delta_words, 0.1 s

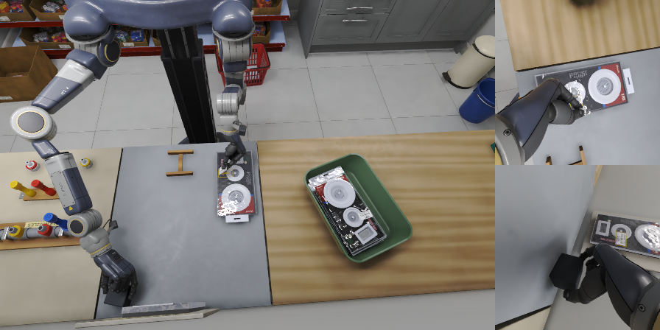R -372 905 23, -15 57 -81, 98 -1 -19, 43, tips 18 7 124, 17 85 126, 6 45 63, -10 43 56, -22 42 51. L -62 878 439, -49 63 -59, -74 -67 -9, 0, tips 15 -41 125, 17 -51 125, 6 -44 64, -10 -42 57, -22 -41 52. Base. Camera 951, 2 89 45, 100 -2 0

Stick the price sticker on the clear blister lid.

R down 1 away 1 tipaway 0 open 11t499493500i499509500m500499506r500498506l500498505 L right 0t502489497i501505498m500500500r500500500l500500500 B500500500
